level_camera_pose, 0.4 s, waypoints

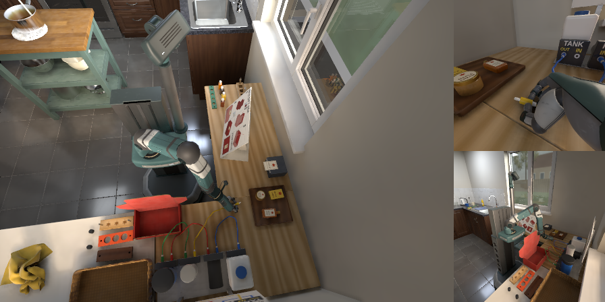R 139 1279 268, 63 75 20, 30 0 -95, 0, tips 18 37 105, 19 61 107, 7 44 65. Base. Camera 2037, 6 89 44, 100 -6 0
R535820317563575520530500405000t500500500i500500500m500500500 B500500500

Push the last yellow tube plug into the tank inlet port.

R535819317563575520530500405000t501508496i501491496m500501498
